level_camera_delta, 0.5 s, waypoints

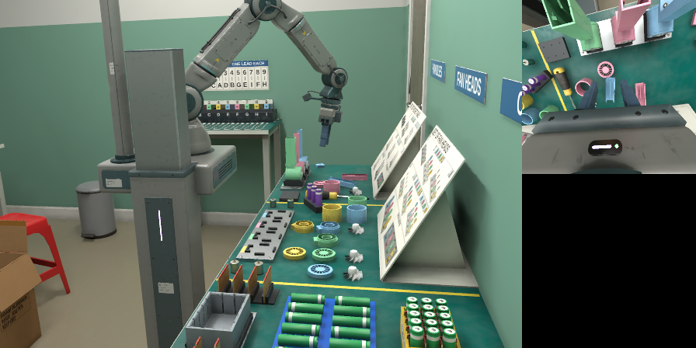R 209 329 1727, -16 99 0, 30 5 95, 42. Base. Camera 1285, -1 24 97, 100 4 0

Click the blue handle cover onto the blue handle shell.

R502591497489511464500
